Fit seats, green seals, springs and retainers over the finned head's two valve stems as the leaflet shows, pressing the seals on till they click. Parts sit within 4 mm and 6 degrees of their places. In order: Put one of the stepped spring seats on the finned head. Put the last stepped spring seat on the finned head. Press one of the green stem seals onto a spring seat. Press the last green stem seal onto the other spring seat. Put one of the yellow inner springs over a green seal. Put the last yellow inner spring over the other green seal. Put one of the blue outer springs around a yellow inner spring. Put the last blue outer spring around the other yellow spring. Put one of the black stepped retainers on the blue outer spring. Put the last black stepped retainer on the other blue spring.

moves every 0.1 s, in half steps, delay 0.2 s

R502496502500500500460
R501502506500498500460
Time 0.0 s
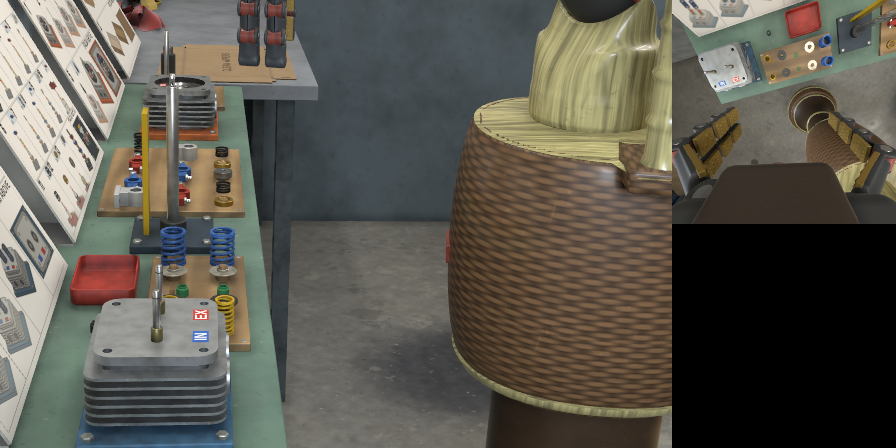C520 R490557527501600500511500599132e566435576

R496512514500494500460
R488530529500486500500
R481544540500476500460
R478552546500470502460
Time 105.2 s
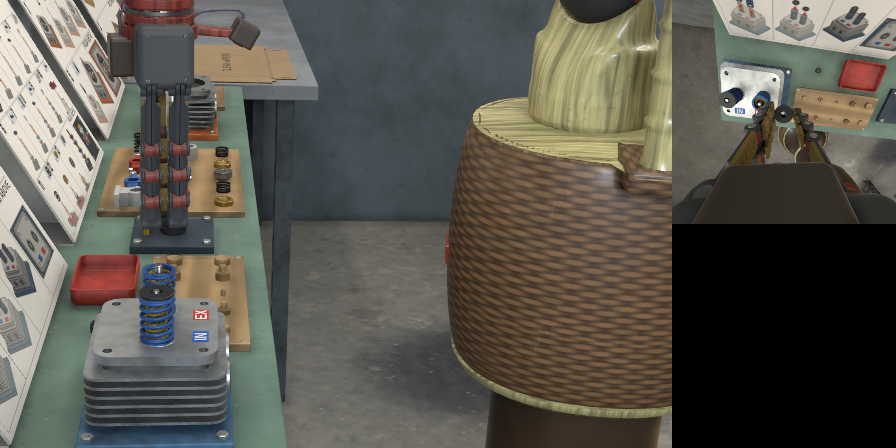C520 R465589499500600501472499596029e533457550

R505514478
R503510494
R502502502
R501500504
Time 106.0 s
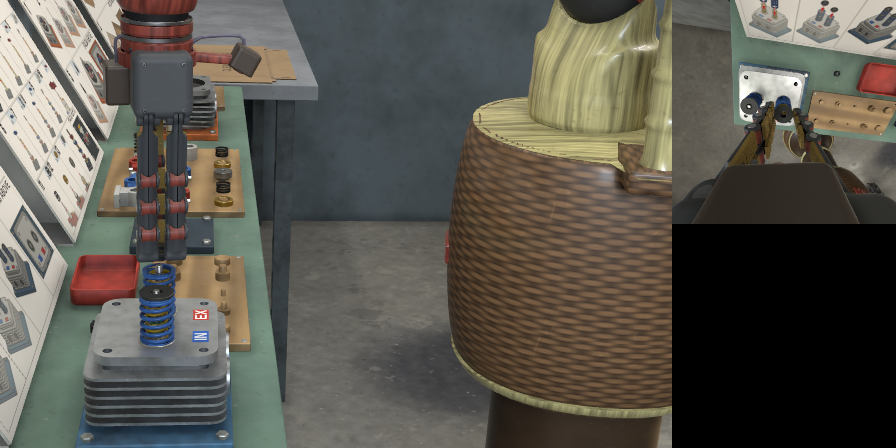C520 R465593490500600500472500596029e531462544

R504496502
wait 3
R502498502
R502500502
R502504502
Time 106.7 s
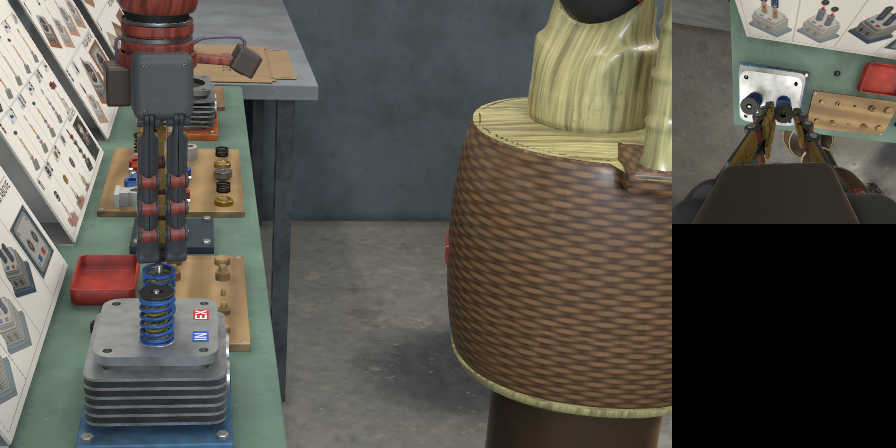C520 R466593490500600500472500596029e531462544

R502506502
R504508502
R504508502
R504508502
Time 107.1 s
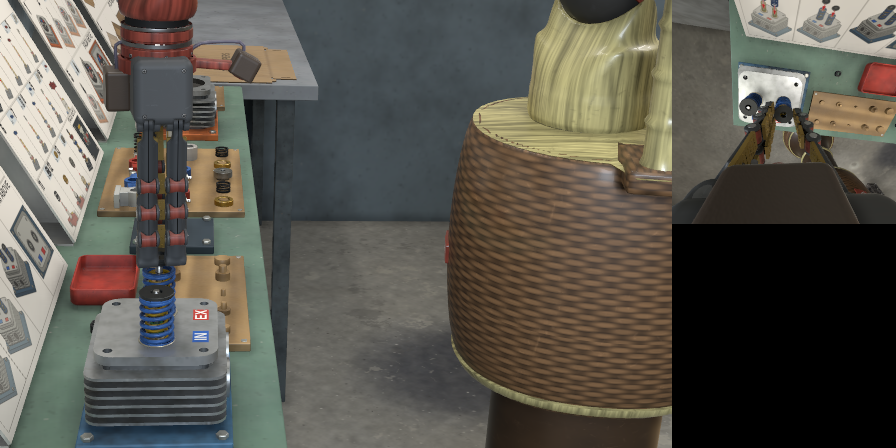C520 R466594490500600500472500596029e531463543

R502504502
R502502502
R502502502
hold
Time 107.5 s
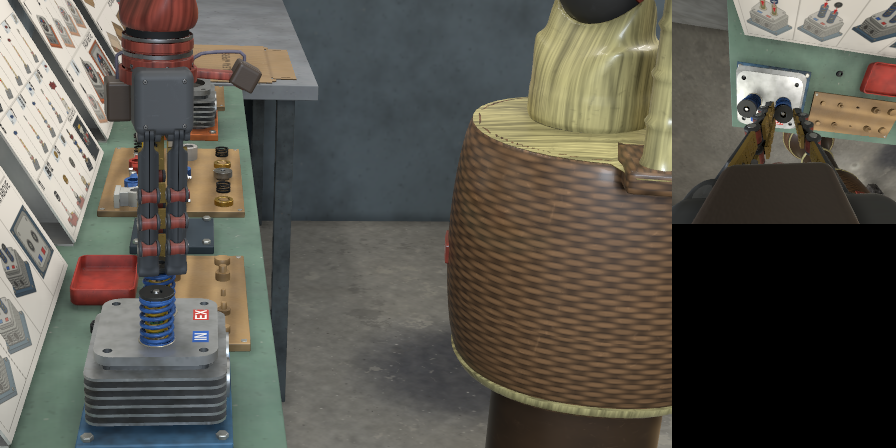C520 R466596490500600500472500596029e530464543

hold
R504496502
R504490502
R502490500
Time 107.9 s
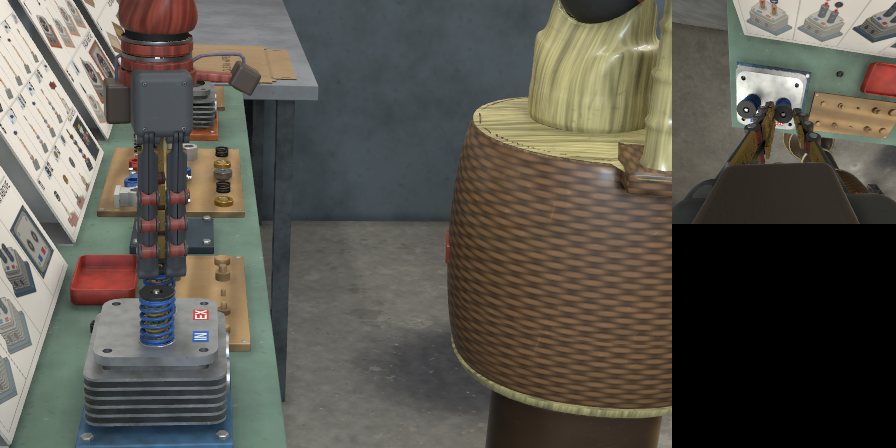C520 R465597490500600500472500596029e530464543

hold
hold
hold
R502498502
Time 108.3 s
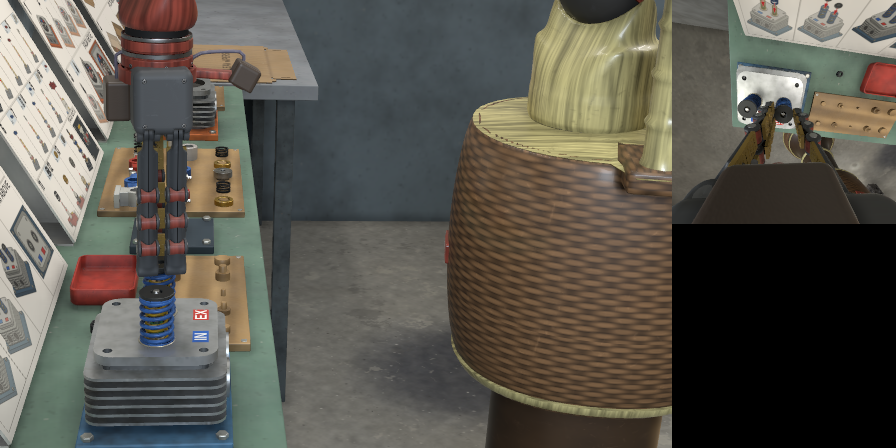C520 R466596490500600500472500596029e530464543

R502500502
R502502502
hold
hold
hold
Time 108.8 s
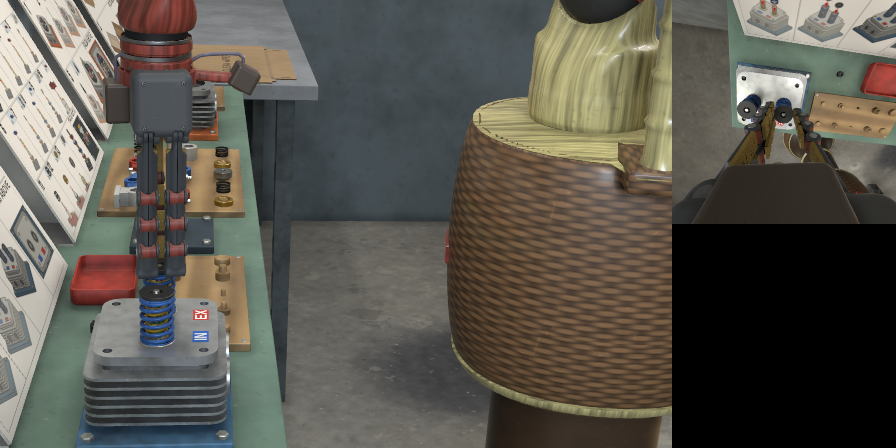C520 R465597490500600500472500596029e530464542

R504496502500500500512
hold
hold
hold
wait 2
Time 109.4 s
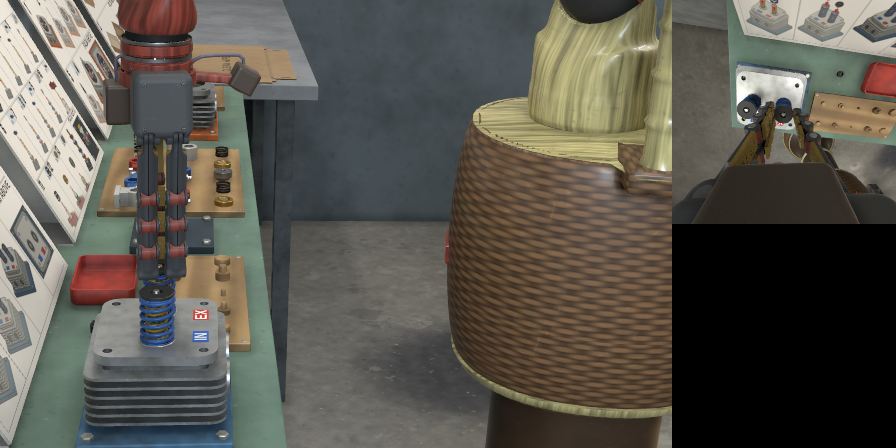C520 R465597490500600500472500596029e530464542

hold
hold
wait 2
R502482502
R502462500500500500540
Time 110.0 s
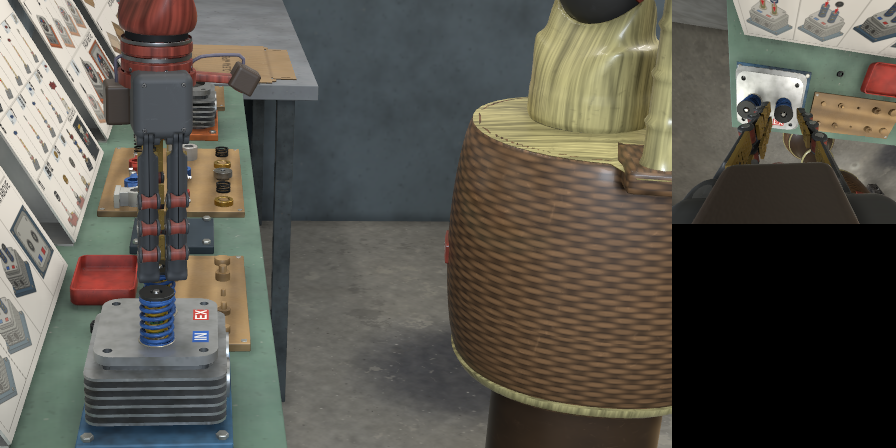C520 R465597490500600500472500596041e530464542

R504432500498500502540
R508410499500500500540
R519398494500500500540
R530400488500500500540
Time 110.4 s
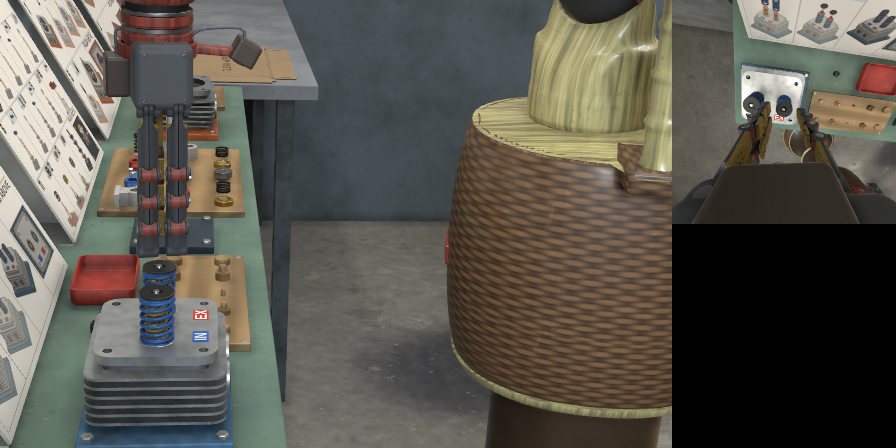C520 R466591490500600500472500596041e532461544

R545408481500500500540
R551420478500500498538
R547442480
R534462484
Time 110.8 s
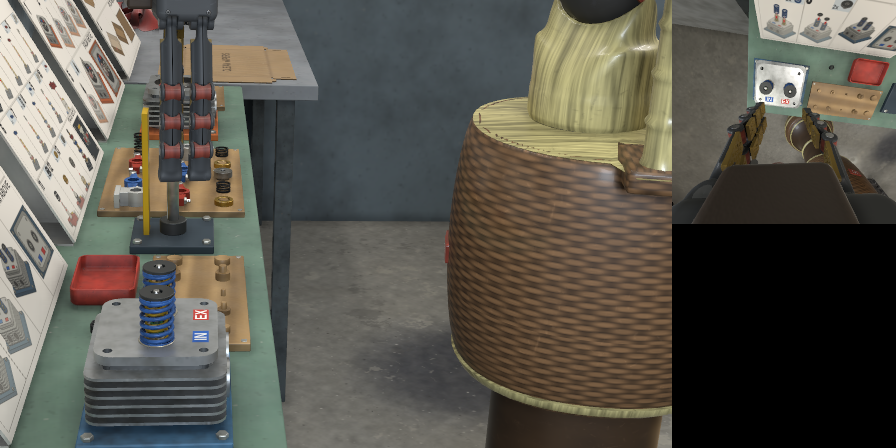C520 R471571487499600499472500596060e541452549

R519484494
hold
R502498502500500500500
hold
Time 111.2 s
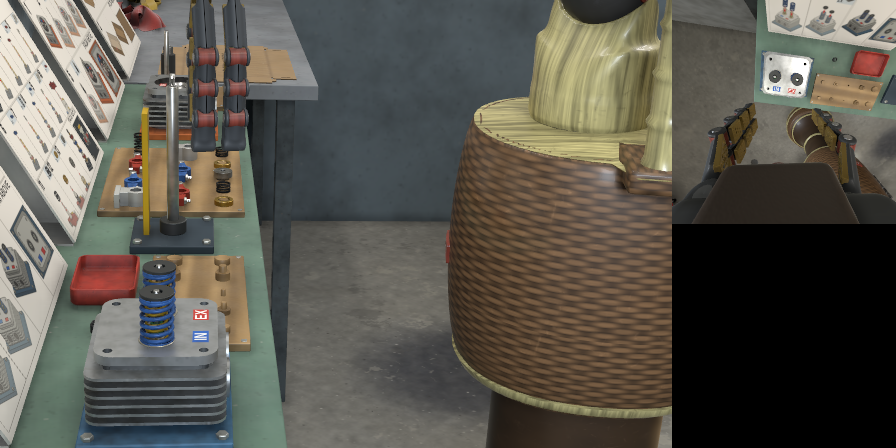C520 R478563484500600500472500596090e546449550

hold
hold
hold
hold
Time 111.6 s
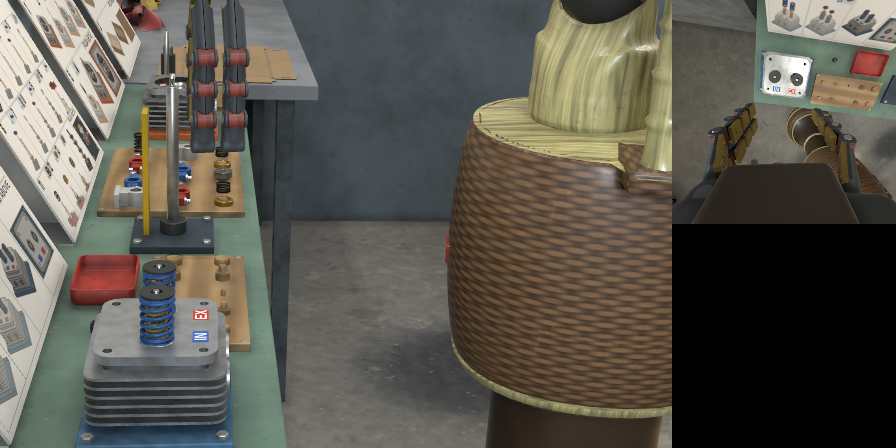C520 R478563484500600500472500596090e546449550

hold
hold
hold
hold
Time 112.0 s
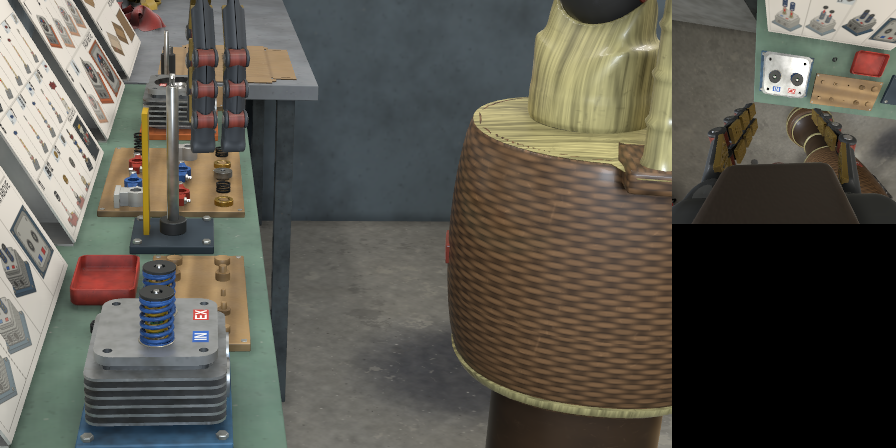C520 R478563484500600500472500596090e546449550

hold
hold
hold
hold
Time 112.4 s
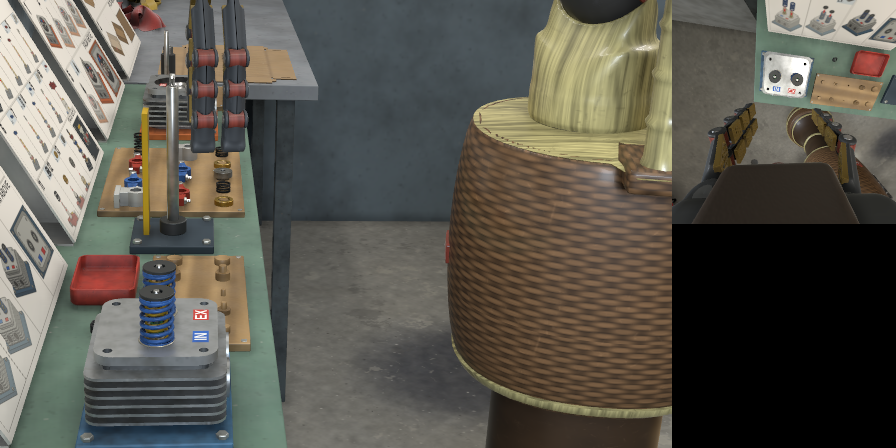C520 R478563484500600500472500596090e546449550

done
